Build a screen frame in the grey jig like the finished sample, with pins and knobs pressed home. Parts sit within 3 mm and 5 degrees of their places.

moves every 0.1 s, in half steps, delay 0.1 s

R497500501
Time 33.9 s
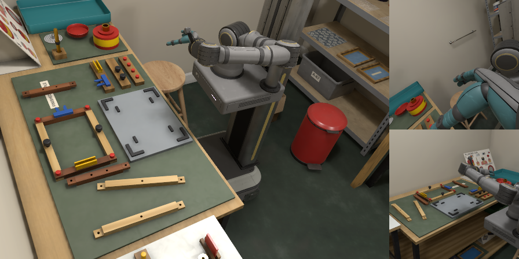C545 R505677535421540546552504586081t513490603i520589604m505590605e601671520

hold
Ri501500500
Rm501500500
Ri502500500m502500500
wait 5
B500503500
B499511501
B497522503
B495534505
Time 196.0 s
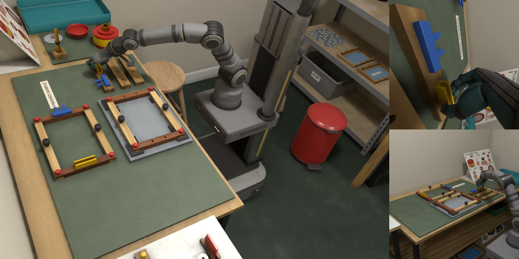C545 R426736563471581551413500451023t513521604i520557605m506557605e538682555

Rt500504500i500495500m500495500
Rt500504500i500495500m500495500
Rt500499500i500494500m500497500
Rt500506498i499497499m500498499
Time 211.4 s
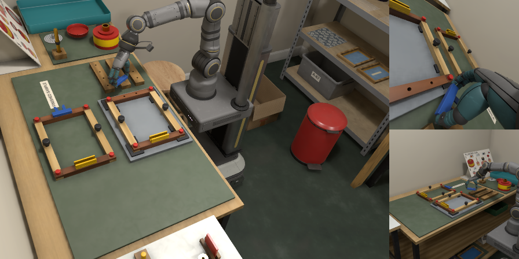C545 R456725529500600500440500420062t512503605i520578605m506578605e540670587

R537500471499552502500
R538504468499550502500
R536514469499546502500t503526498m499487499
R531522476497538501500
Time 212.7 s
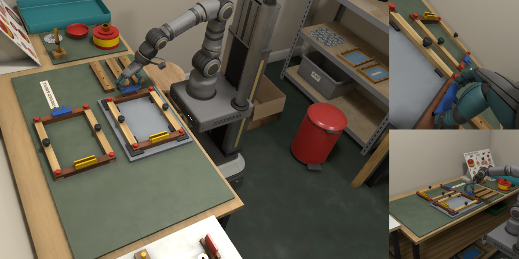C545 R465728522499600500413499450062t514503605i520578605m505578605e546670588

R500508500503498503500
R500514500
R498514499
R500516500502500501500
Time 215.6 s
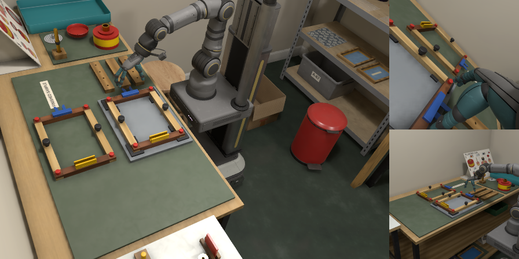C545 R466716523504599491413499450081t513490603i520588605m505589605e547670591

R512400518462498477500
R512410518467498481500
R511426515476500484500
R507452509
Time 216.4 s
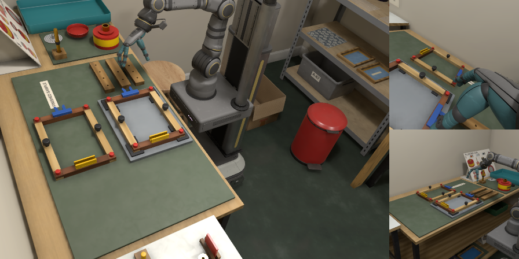C545 R469699526517594471413500450081t513490603i520588605m505589605e548671594

hold
hold
hold
hold
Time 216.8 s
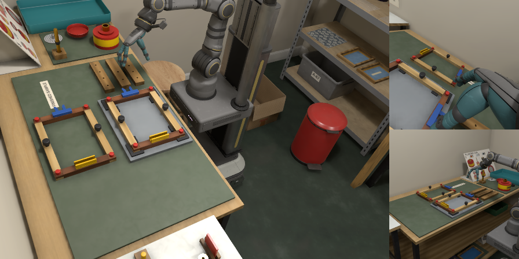C545 R469699526517594471413500450081t513490603i520588605m505589605e548671594

hold
hold
hold
hold
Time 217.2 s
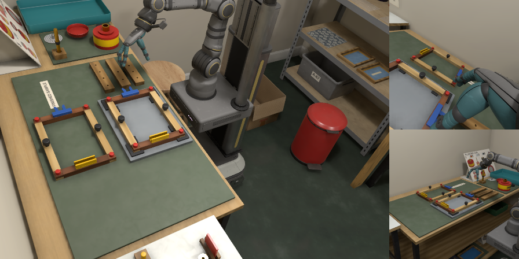C545 R469699526517594471413500450081t513490603i520588605m505589605e548671594

done
